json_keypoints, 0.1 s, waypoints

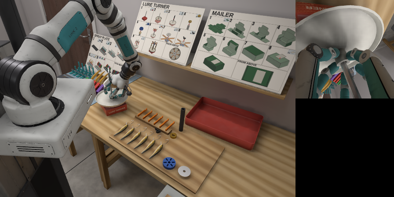R 135 532 927, -57 8 -82, -80 17 58, 44, tips 0 -30 146, 18 -8 148, 17 24 147, -18 24 147, -19 -5 148. Base. Camera 420 -452 1561, -6 83 -56, 100 7 -1
{"arm": {"points": [203.4, 521.6, 1025.1, 160.1, 526.2, 908.8, 109.2, 537.1, 945.7], "thumb": [0.0, -29.8, 146.5], "index": [18.5, -7.6, 148.1], "middle": [17.5, 24.4, 146.7], "ring": [-17.5, 24.2, 146.7], "little": [-19.0, -5.4, 148.3]}, "base": [0.0, 0.0, 0.000]}

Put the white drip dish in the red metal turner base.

{"arm": {"points": [203.2, 520.8, 999.9, 160.3, 525.9, 883.5, 109.4, 536.8, 920.1], "thumb": [0.0, -29.9, 146.5], "index": [2.4, -5.1, 140.1], "middle": [17.5, 24.3, 146.7], "ring": [-17.5, 24.1, 146.7], "little": [-2.8, -3.2, 140.3]}, "base": [-0.2, -0.6, 0.000]}
